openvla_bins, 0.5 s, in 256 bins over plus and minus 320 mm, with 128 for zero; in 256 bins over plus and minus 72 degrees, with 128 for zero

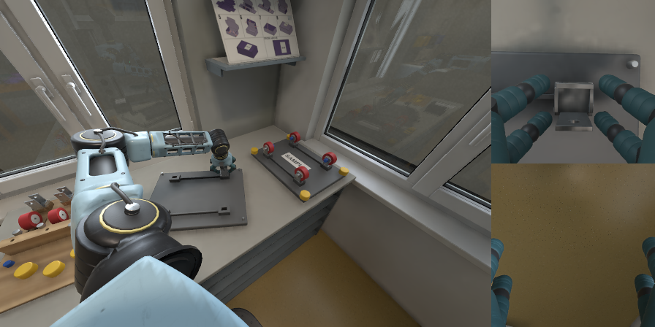R 328 674 276, 0 75 66, 57 -54 62, 112, tips 19 -66 131, 19 66 131, -19 66 131, -19 -66 131. L -102 20 766, -3 43 90, 100 -7 7, 39, tips 19 29 130, 19 -27 130, -19 -27 130, -19 27 130. Base. Head 44 41. Camera 1260, 0 -76 -65

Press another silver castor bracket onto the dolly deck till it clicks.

128 128 128 128 128 128 255 128 128 128 128 128 128 128 128 128 128 128 128 104 111 108 122 125 125 103 128 127 128 128 128 128 128 128 128 128 128 128 128 128 128 128 128
